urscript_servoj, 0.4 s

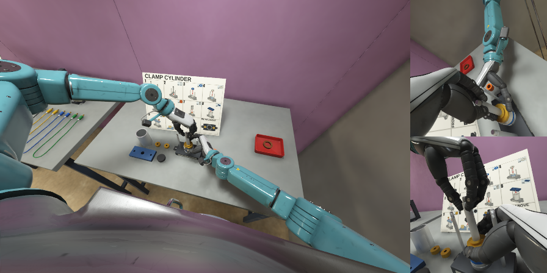R joints 32 4 -74 70 -43 -13 138, 424 183 77, 2 87 -50, 98 9 19, 31, tips 17 24 124, 21 65 124, 4 76 126. L joints 89 53 -112 101 111 -37 -47, 427 186 154, 0 1 -100, -19 98 1, 7, tips 14 -35 124, 24 -56 125, 6 -58 125. Torso joints 437. Base. Head 14 54. Camera 102 18 634, 57 14 -81, 25 -97 0
servoj([0.5617, 0.0748, -1.2912, 1.2250, -0.7440, -0.2242, 2.4055]) # right
rq_move(173) # right
set_thumb([0.017, 0.024, 0.124]) # right
set_index([0.021, 0.065, 0.124]) # right
set_middle([0.004, 0.076, 0.126]) # right
servoj([1.5581, 0.9268, -1.9537, 1.7687, 1.9399, -0.6427, -0.8290]) # left
rq_move(237) # left
set_thumb([0.014, -0.035, 0.124]) # left
set_index([0.024, -0.056, 0.125]) # left
set_middle([0.006, -0.058, 0.125]) # left
set_torso([0.437])
set_base([0.000, 0.000, 0.0000])
set_head([0.2489, 0.9478])

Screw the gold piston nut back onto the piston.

servoj([0.5602, 0.0745, -1.2908, 1.2261, -0.7454, -0.2262, 2.4058]) # right
rq_move(209) # right
set_thumb([0.016, 0.030, 0.123]) # right
set_index([0.021, 0.067, 0.125]) # right
set_middle([0.004, 0.068, 0.124]) # right
servoj([1.6174, 0.9833, -2.0542, 1.9775, 1.2112, -0.4950, 0.2314]) # left
rq_move(255) # left
set_thumb([0.016, -0.048, 0.119]) # left
set_index([0.022, -0.051, 0.123]) # left
set_middle([0.006, -0.051, 0.122]) # left
set_base([0.000, 0.000, -0.0001])
